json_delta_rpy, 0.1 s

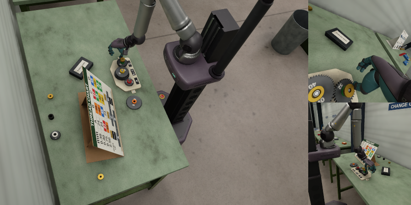R 359 -241 75, 0 0 -100, 71 -71 0, 37, tips 15 21 124, 24 74 125, 7 74 125, -10 40 66, -21 39 60. Base. Camera 723 670 1335, -32 -37 -87, -91 37 18

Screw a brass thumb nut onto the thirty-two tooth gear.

{"arm": {"position": {"x": -4.5, "y": 11.1, "z": 0.2}, "grip": 0.40}}
